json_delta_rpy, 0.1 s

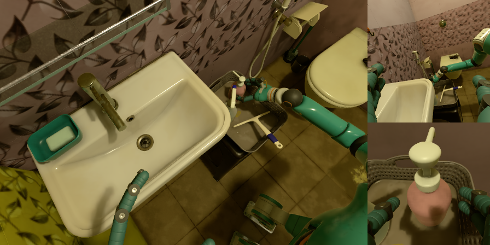R 481 -514 553, 79 -13 -59, -17 -99 -1, 87, tips 0 -52 145, 12 52 147, -12 52 147. L 457 61 1044, -17 -98 -13, -92 21 -33, 126, tips 0 75 145, 12 -74 147, -12 -74 147. Camera 449 24 1360, 21 -29 -93, -85 -52 -3

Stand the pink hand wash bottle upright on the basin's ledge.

{"right": {"position": {"x": 5.1, "y": -1.0, "z": -4.1}, "grip": 0.65, "index": {"index_x": 0.0, "index_y": -2.0, "index_z": -0.1}, "middle": {"middle_x": 0.0, "middle_y": -2.0, "middle_z": -0.1}}}
